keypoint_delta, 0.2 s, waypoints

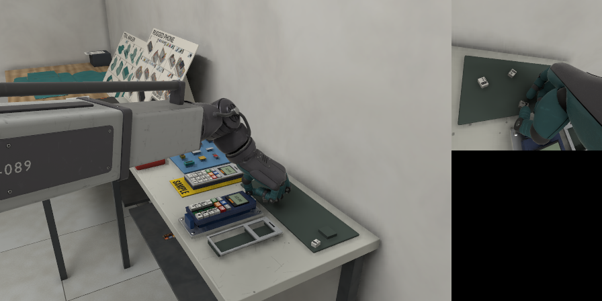R 92 467 729, -3 99 17, 99 6 -15, 2, tips 17 32 104, 18 63 105, 6 36 86, -9 31 78, -18 32 70. Base. Camera 479, 0 43 90, 100 -1 0

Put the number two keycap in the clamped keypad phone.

R500507502t500500500i500500500m500500500r500500499l500500500 B500500500
